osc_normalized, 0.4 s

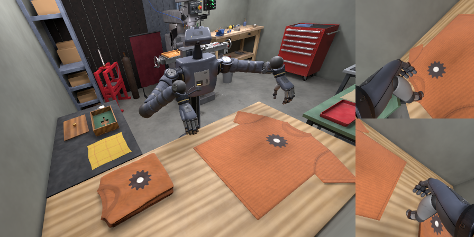R 547 -279 1032, 0 0 -100, 100 1 0, 54, tips 15 13 124, 21 82 126, 4 81 125, -12 82 122, -28 84 109. L 543 311 1033, 0 0 -100, -100 0 0, 54, tips 15 -12 124, 21 -81 125, 4 -82 125, -12 -82 122, -28 -84 109. Base. Camera 1145 -526 1576, -77 23 -59, 35 93 -10

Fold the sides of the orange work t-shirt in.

[-0.001, -0.007, 0.000, 0.000, 0.000, 0.000, -0.13, 0.000, 0.000, 0.000, 0.000, 0.000, 0.000, 0.000, 0.000, 0.000, 0.000, 0.000, 0.000, 0.000, 0.000, 0.000, 0.005, -0.003, 0.004, 0.000, 0.000, 0.000, -0.13, 0.000, 0.000, 0.000, 0.000, 0.000, 0.000, 0.000, 0.000, 0.000, 0.000, 0.000, 0.000, 0.000, 0.000, 0.000, 0.000, 0.000, 0.184]
